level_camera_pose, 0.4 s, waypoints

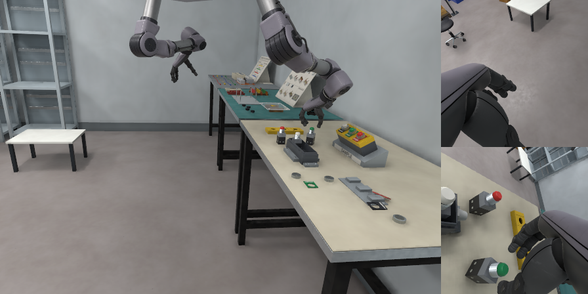R 404 318 1228, 24 92 30, -79 1 62, 42, tips 15 18 124, 23 75 125, 5 76 125, -11 40 66, -27 38 60. L -181 188 1639, 33 92 23, 93 -28 -23, 96, tips 15 12 123, 26 -105 124, 5 -106 125, -16 -106 122, -40 -102 103. Base. Camera 1211, 1 34 94, 100 -4 0
R601580557524592530421501562042t500500500i500500500m500500500r500500500l500500500 L455547660533592523593472477096t500500500i500500500m500500500r500500500l500500500 B500500500

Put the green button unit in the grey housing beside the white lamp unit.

R601585557524592530421501562042t500499500r500501499
